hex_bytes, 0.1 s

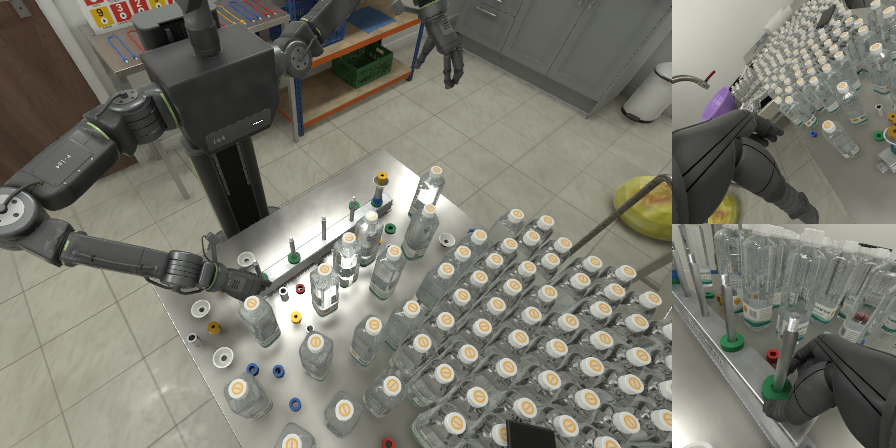R -168 761 357, 21 86 45, 91 0 -42, 18, tips 13 18 104, 13 59 105, 5 37 55, -8 36 48, -18 35 44. L 243 438 741, 0 100 0, -63 0 77, 81, tips 13 10 103, 18 -89 104, 3 -90 105, -11 -90 102, -24 -88 86. Base. Camera 823, 2 82 57, 100 -3 0

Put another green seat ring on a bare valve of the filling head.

800800800800800800F798008008008008008008008008008008008008008008008008008008008008000008008008007F380080080084D80080080D800800800800800800800
